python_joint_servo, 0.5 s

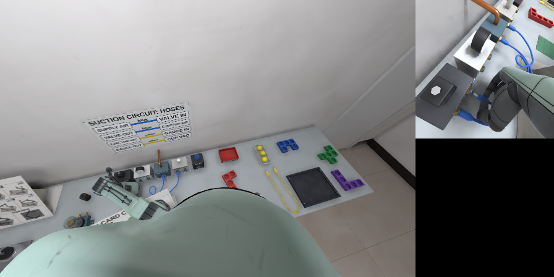R joints -84 28 53 -11 -83 145, 182 581 51, -16 47 -87, 50 -72 -48, 0, tips 24 41 128, 25 67 131, 8 54 75, -14 52 67. Torso joints 843. Base. Head 20 55. Camera 98 26 993, 54 20 -82, 35 -94 0
arm.servo_j([-1.463, 0.484, 0.934, -0.184, -1.454, 2.529])
arm.gripper.move(0.000)
arm.move_thumb(0.024, 0.041, 0.128)
arm.move_index(0.025, 0.067, 0.131)
arm.move_middle(0.008, 0.054, 0.075)
arm.move_ring(-0.014, 0.052, 0.067)
torso.move(0.843)
base.move(0.000, 0.000, 0.000)
head.move(0.353, 0.953)

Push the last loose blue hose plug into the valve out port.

arm.servo_j([-1.462, 0.488, 0.922, -0.198, -1.442, 2.542])
arm.gripper.move(0.001)
arm.move_thumb(0.027, 0.062, 0.118)
arm.move_index(0.030, 0.046, 0.116)
